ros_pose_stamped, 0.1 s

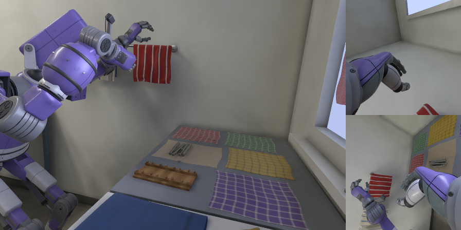R 469 68 1187, -57 82 4, 70 52 -48, 30, tips 15 24 124, 20 69 125, 4 69 125, -12 70 121. L 437 412 1317, 47 88 2, -31 19 -93, 30, tips 15 -25 124, 21 -69 125, 4 -69 125, -12 -70 122. Base. Camera 899 -728 1157, -26 94 -21, 96 27 6
right_pose: {position: {x: 0.4685, y: 0.0680, z: 1.1867}, orientation: {x: -0.463, y: -0.516, z: -0.162, w: 0.703}}
right_gripper: {position: 0.0300}
right_thumb: {thumb_x: 0.0151, thumb_y: 0.0242, thumb_z: 0.1244}
right_index: {index_x: 0.0204, index_y: 0.0695, index_z: 0.1248}
right_middle: {middle_x: 0.0041, middle_y: 0.0690, middle_z: 0.1251}
right_ring: {ring_x: -0.0122, ring_y: 0.0702, ring_z: 0.1213}
left_pose: {position: {x: 0.4366, y: 0.4125, z: 1.3173}, orientation: {x: -0.636, y: 0.292, z: -0.041, w: 0.713}}
left_gripper: {position: 0.0299}
left_thumb: {thumb_x: 0.0152, thumb_y: -0.0245, thumb_z: 0.1245}
left_index: {index_x: 0.0209, index_y: -0.0694, index_z: 0.1255}
left_middle: {middle_x: 0.0041, middle_y: -0.0694, middle_z: 0.1253}
left_ring: {ring_x: -0.0124, ring_y: -0.0700, ring_z: 0.1216}
base: {forward: 0.0000, left: 0.0000, turn_left: 0.000}

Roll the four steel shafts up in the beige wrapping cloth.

right_pose: {position: {x: 0.4685, y: 0.0680, z: 1.1865}, orientation: {x: -0.463, y: -0.516, z: -0.162, w: 0.703}}
right_gripper: {position: 0.0301}
right_thumb: {thumb_x: 0.0152, thumb_y: 0.0247, thumb_z: 0.1244}
left_pose: {position: {x: 0.4022, y: 0.4338, z: 1.3353}, orientation: {x: -0.606, y: 0.200, z: -0.022, w: 0.770}}
left_gripper: {position: 0.0296}
left_thumb: {thumb_x: 0.0152, thumb_y: -0.0243, thumb_z: 0.1245}
left_ring: {ring_x: -0.0125, ring_y: -0.0702, ring_z: 0.1217}
